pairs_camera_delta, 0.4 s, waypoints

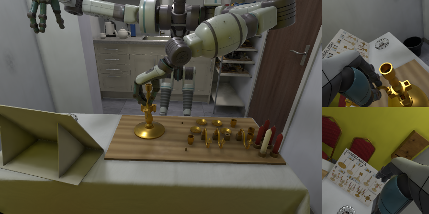R -470 -346 834, -1 89 46, -16 45 -88, 119, tips 21 -14 152, 30 130 154, 6 130 155. L -59 -28 843, -3 85 52, 100 2 2, 3, tips 21 -46 153, 34 -69 154, 9 -70 154. Base. Camera 565, 1 -89 -46

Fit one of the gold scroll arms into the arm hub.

R: position x=+0 y=-1 z=+0 rotation rx=-0.1 ry=+0.0 rz=+0.0 | L: position x=+0 y=+3 z=+1 rotation rx=-0.1 ry=+0.0 rz=+0.0 grip=-3 thumb thumb_x=+3 thumb_y=-19 thumb_z=-7 index index_x=-2 index_y=+10 index_z=-4 middle middle_x=-1 middle_y=+9 middle_z=-5 | base forward=+0 left=+0 turn_left=+0.0
